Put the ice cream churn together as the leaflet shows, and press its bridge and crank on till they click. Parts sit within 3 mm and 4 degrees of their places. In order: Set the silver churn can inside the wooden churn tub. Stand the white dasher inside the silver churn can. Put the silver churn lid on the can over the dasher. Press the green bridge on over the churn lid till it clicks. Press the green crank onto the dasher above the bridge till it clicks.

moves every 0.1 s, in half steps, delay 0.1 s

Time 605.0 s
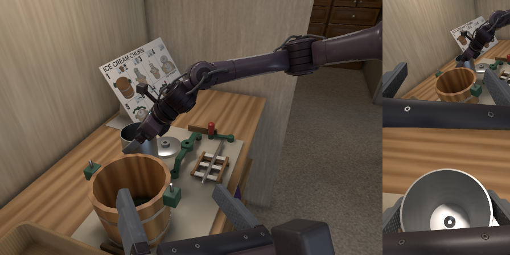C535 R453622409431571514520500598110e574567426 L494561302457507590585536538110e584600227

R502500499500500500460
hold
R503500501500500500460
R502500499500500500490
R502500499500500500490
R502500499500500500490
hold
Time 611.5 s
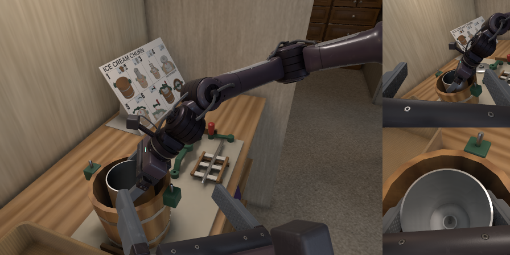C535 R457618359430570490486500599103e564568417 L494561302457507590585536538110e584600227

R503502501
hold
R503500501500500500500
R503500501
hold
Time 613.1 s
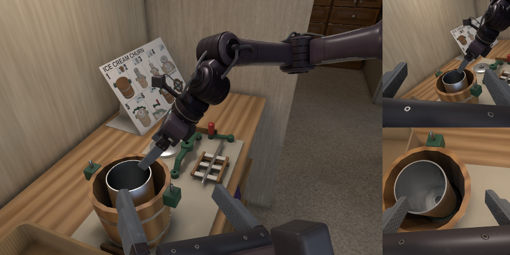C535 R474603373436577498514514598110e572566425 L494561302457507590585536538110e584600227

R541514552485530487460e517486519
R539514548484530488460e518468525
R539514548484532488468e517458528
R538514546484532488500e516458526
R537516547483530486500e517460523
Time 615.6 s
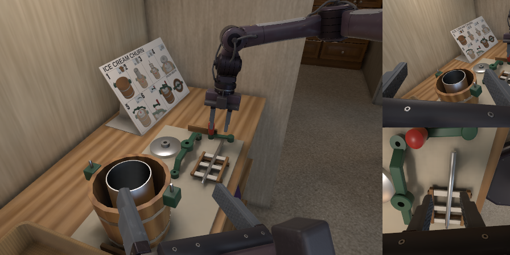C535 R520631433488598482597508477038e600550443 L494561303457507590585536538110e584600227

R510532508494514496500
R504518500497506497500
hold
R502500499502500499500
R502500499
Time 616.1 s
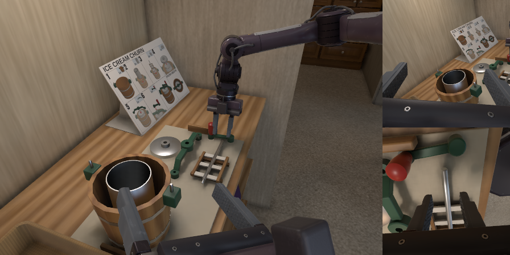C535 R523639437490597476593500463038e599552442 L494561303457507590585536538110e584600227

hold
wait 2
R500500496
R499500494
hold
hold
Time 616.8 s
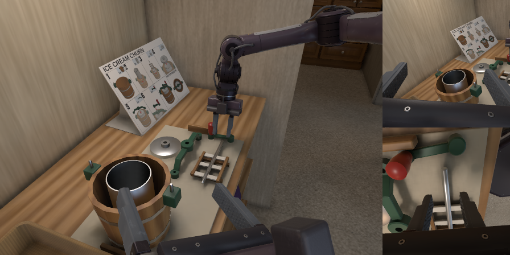C535 R523639437491597476593500463038e599552442 L494561303457507590585536538110e584600227

hold
R500520496500502500500
R500540489
R501550487500502500500
R497546488
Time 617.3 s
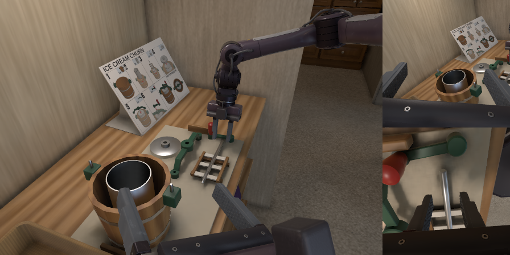C535 R523645436491597476593500462038e598554442 L494561303457507590585536538110e584600227

R497540488
R499532492
R500518496
hold
hold
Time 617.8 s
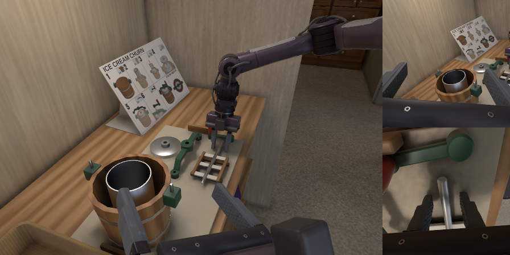C535 R522653434490597476592500462038e596558440 L494561303457507590585536538110e584600227

R502502499500500500462
hold
hold
hold
hold
hold
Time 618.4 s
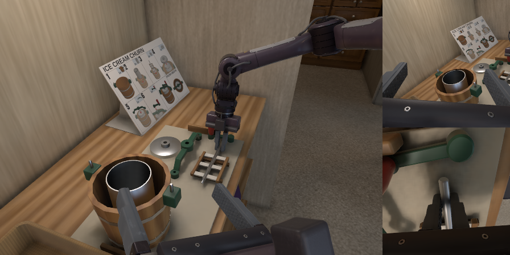C535 R522653434490597476592500462011e596558440 L494561303457507590585536538110e584600227

hold
hold
Re496486502
Re491476504
Re491472504
R501500497e491472504
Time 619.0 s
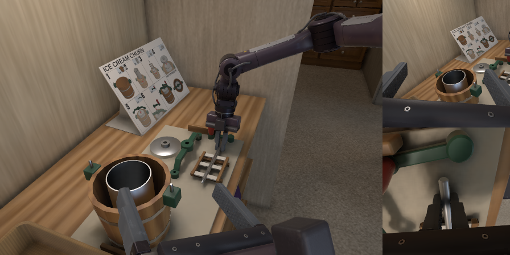C535 R522653434490597476592500462011e595556440 L494561303457507590585536538110e584600227

Re488474503
Re492476501
Re489476500
hold
hold
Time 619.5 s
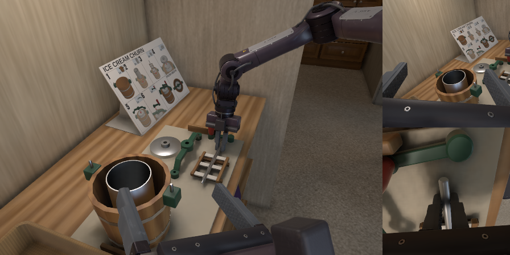C535 R522653434490597476592500462011e593549441 L494561303457507590585536538110e584600227

hold
hold
R502472499501498502500
R499446498502496505500
R492430493506488513500
R490426487511478519500
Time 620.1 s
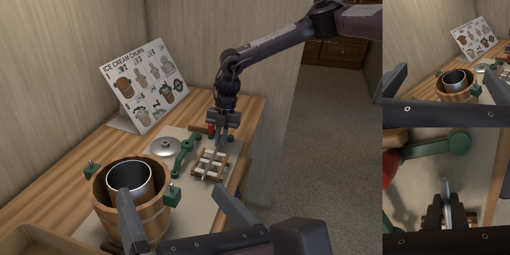C535 R522647434489597477593502463011e596546442 L494561303457507590585536538110e584600227

R483426481512474523500
R479432479511474524500e532472508
R476438476511472524500
R475442474512472523500
R474444472512474523500
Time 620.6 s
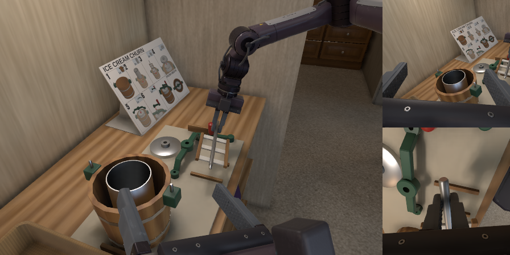C535 R517628429474595484596524488011e606539445 L494561303457507590585536538110e583601226

R474446472513474525500
R475450474513474525500
R474450472511474524500
R475452469511474524500
R475454469512472523500
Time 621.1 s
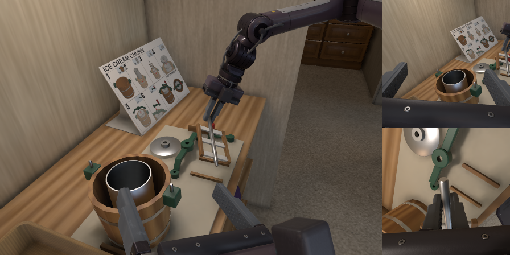C535 R509613422457589487588545516011e611537445 L494561303457507590585536538110e583600226

R475454469512474523500
R473454468513474525500
R475456468513474525500
R475456469511472524500
R475456469511472524500e502490499
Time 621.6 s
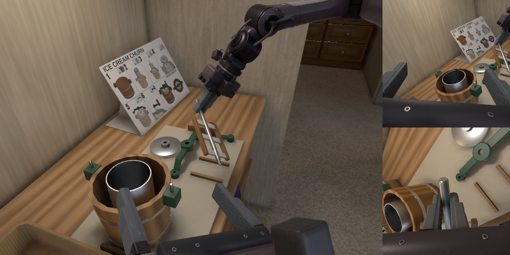C535 R502601414441579485568559543011e614536445 L494561303457507590585536538110e583600226

R475458469512474523500
R476460467512474523500
R476460465512474523500
R476460465513474525500
R476460465513474525500
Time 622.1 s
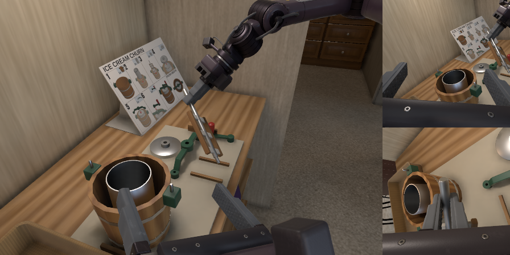C535 R495590406431569478544564563011e614535445 L494561303457507590585536538110e584600227

R476460465512472523500
R477460464512472523500
R475460463511474524500
R475462463511474524500
R475462463512474523500
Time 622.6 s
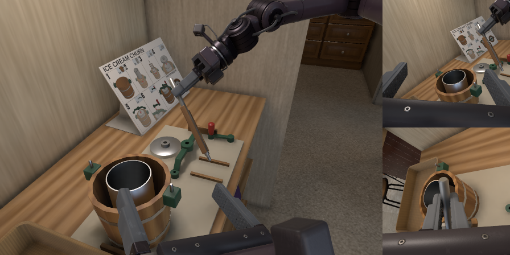C535 R487578396423554466507560580011e611535445 L494561303457507590585536538110e584600227

R476462460512474523500
R476462460512474523500e472488497
R476464460513474525500
R474462457513472525500
R472462458512472523500
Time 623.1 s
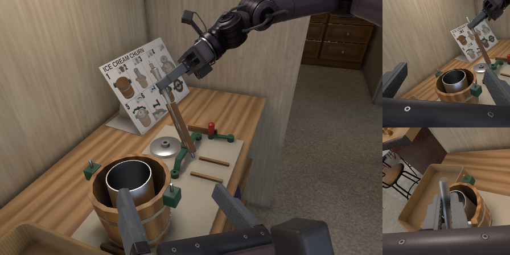C535 R479567385423542453474547584011e604533445 L494561302457507590585536538110e583600227

R471464456512474523500
R471466454512474523500
R472468451512474523500
R469470450512474523500
R467478445513474525500
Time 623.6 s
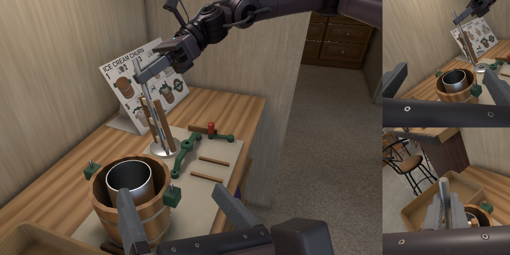C535 R470557373429532438444528578011e592532442 L494561302457507590585536538110e583600227

R464488444513474525500
R470508452512476521500
R478524461510478517500
R489532476507484515500
R497530488505488511500
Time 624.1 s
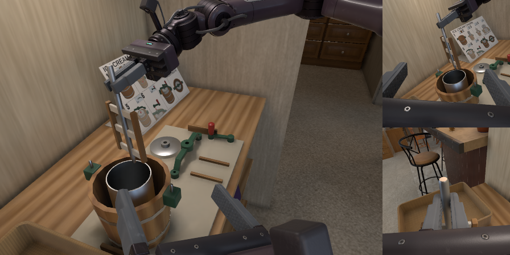C535 R461557359439527425424505564011e578532436 L494561302457507590585536538110e584600227

R501518497
hold
hold
hold
hold
hold
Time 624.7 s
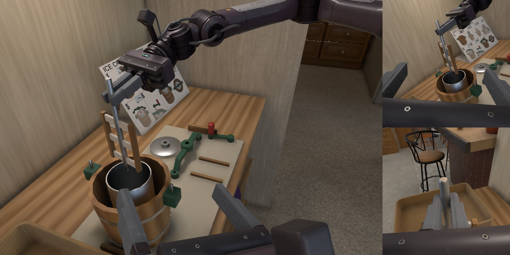C535 R460561358442526423420500560011e575534435 L494561302457507590585536538110e584600227

R503500503
hold
hold
hold
R504520498e497500499
R505542496501500502500e495506498
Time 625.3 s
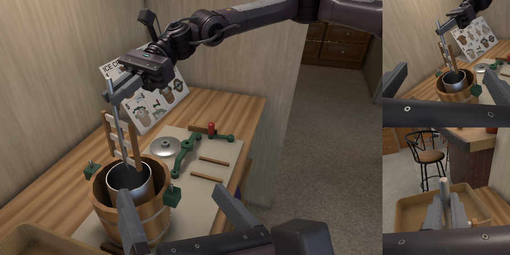C535 R460561358442526423420500560011e575534435 L494561302457507590585536538110e584600227

R503552497e490518493
R502552499
R502558499
R501568497
R499578498502502499500
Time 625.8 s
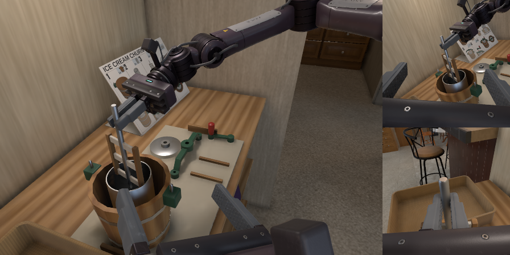C535 R460574358442526423420500560011e574539434 L494561302457507590585536538110e584600227

R501586497
R501580497501500497500
R501572497501500497500
R501556497502500499500
R501544497502500499500
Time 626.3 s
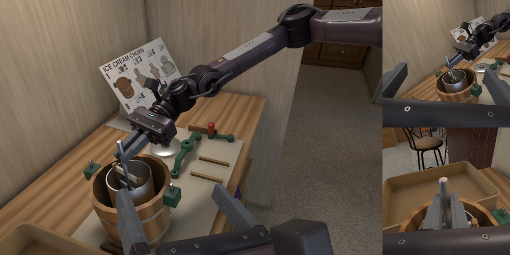C535 R460596357442527423420500560011e570548430 L494561302457507590585536538110e584600227

R502532499
R502528499502500499500
R502516499
hold
R503502501
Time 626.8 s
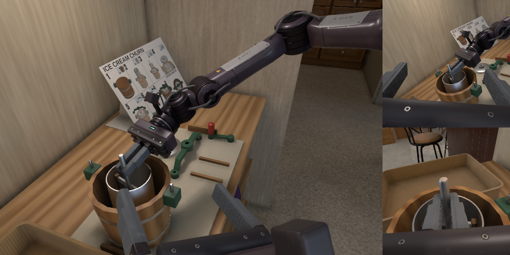C535 R459604356442529424420500560011e569552428 L494561302457507590585536538110e584600227

hold
R503502501500500500533
hold
hold
hold
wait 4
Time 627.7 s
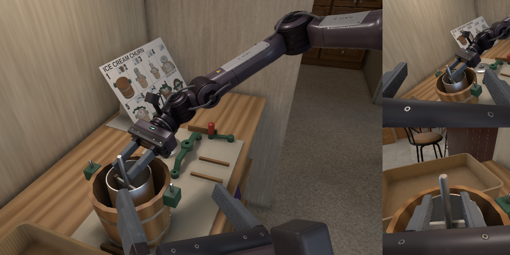C535 R459605356442529424420500560044e569552428 L494561302457507590585536538110e584600227

hold
hold
R511482510
R520460526
R530448542502502499500
R534448552503504497512
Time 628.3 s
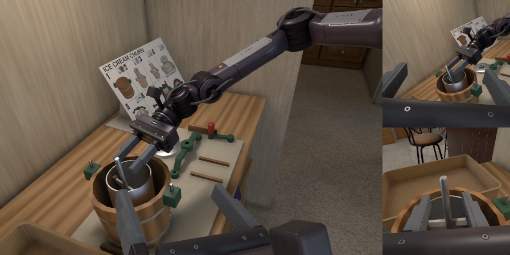C535 R461600359442529424420500561044e571549431 L494562302457507590585536538110e584600227

R535468572506506493500
R532494586507508492500e547466527
R529514594508510490500
R528526597510512487500
R526536598511512486500
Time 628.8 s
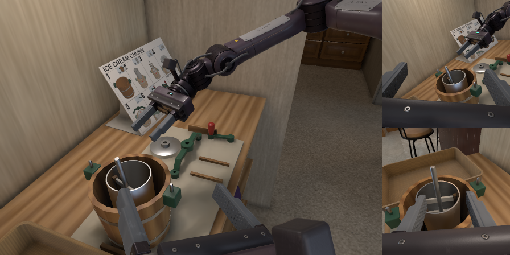C535 R470594380439537430425501566056e585540439 L494561302457507590585536538110e584600227

R525538594513512485500
R524544592513514485500
R522548593513516485500
R519552592513514485500
R519552590511514486500
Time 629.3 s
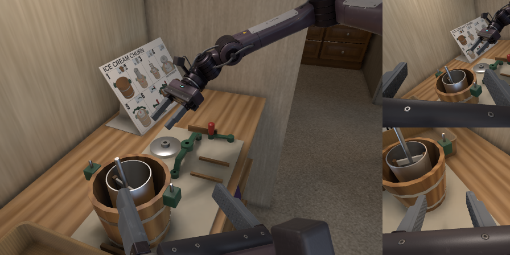C535 R476605406437553444435503576056e593538442 L494561302457507590585536538110e584600227

R518556588511514486500
R517560587513514485500
R515564583512512488500
R513568578512512488500
R508570567510512489500
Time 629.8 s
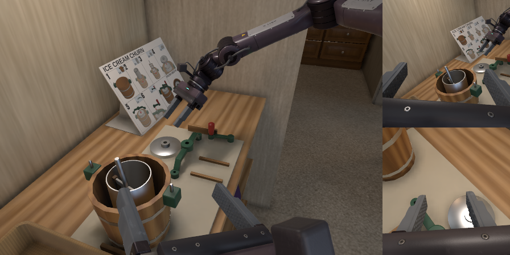C535 R480619429438566457444502583056e592540442 L494561303457507590585536538110e584600227

R501566552509510491500
R499556531506508495500
R495540513505504496500
R497522503
hold
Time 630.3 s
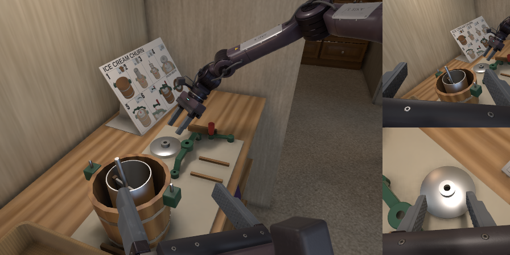C535 R481637444441574467452500588056e584546439 L494561303457507590585536538110e584600227

R504502498500502500500
hold
R499502498
R489514490
R477530482
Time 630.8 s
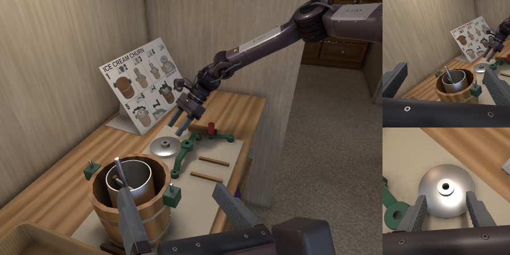C535 R480638444441574468452500588056e584547438 L494561303457507590585536538110e584600227

R470538478
R471538480
R477532484
R482524488
R490514493
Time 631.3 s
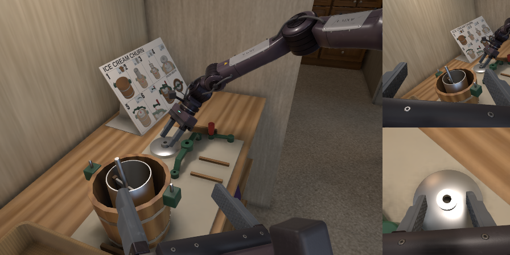C535 R473647439441574468452500588056e575554432 L494561303457507590585536538110e584600227

hold
hold
R503498501503500501460
R503500501503500501460
R502500499500500500460
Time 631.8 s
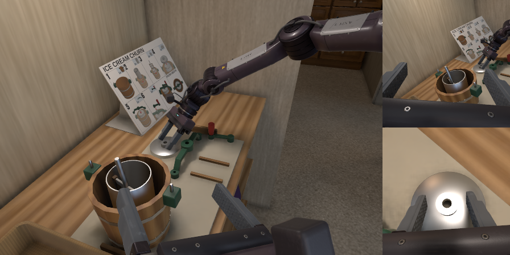C535 R472649438441574468452500588056e573556430 L494561303457507590585536538110e584600227

R503502497500500500460
R501500497500500500463
hold
hold
hold
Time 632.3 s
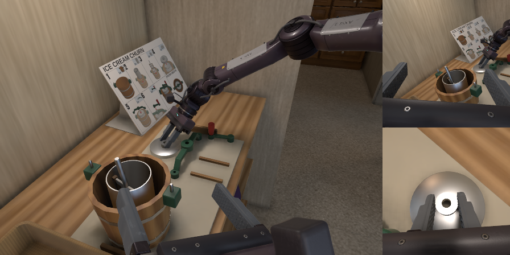C535 R472649438441574468452500588031e573556430 L494561303457507590585536538110e584600227

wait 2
R502476499
R502446499500502500500
R503420501500504500500
R503406497500506500500e526436528
R500398485500506500500e526434523
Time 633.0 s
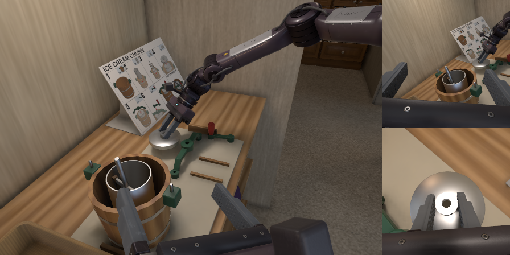C535 R472636438440574470454499589031e577549435 L494561303457507590585536538110e584600227

R495402469500506500500e523444516
R491410451500508500500e518450512
R489418437500510500500
R490428428500510500500
R489432422498508501500
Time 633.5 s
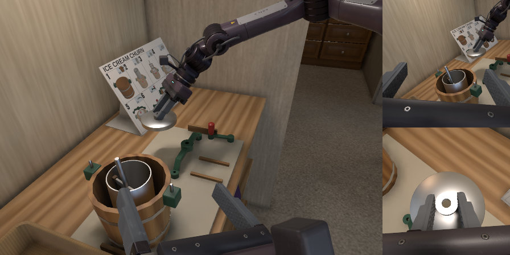C535 R470611427438574475462499592031e584534439 L494561303457507590585536538110e584600227

R487438418498508501500
R488442414500510500500
R487446412500510500500
R485448408500510500500e467472480
R487452407500510500500e460470474
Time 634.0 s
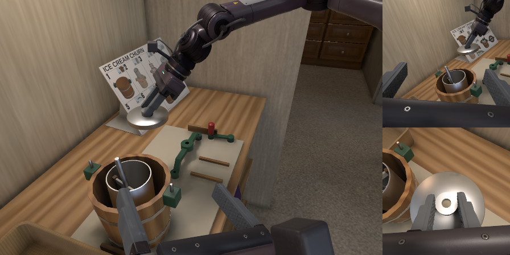C535 R466594404436574480471500596031e582527438 L494561303457507590585536538110e584600227

R487456407500508500500e456472469
R486460405500508500500e451474463
R485464404500508500500e445476457
R486470401500508500500e442476449
R486474401500508500500
